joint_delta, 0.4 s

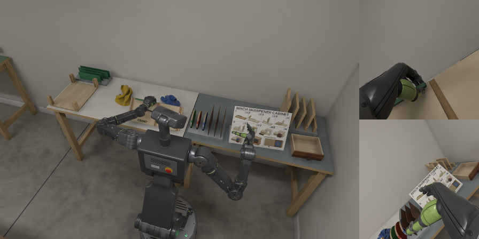R joints -11 44 82 137 -90 85 -101, 299 -411 379, 69 67 -26, 70 -72 0, 96, tips 15 -12 123, 21 106 124, 4 106 125, -13 107 122, -28 104 102. L joints 51 67 -62 111 -3 -38 84, 596 296 169, 67 -7 -74, -74 1 -67, 6, tips 15 -36 125, 21 -57 125, 4 -57 126, -13 -56 122, -28 -55 110. Torso joints 460. Base. Camera -814 -319 1528, 67 19 -71, 28 -96 1

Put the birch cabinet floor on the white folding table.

R500500502500502501499500 L649441393394772472313494t505461479i500511495m500508497r501506497l500500500 B500500500
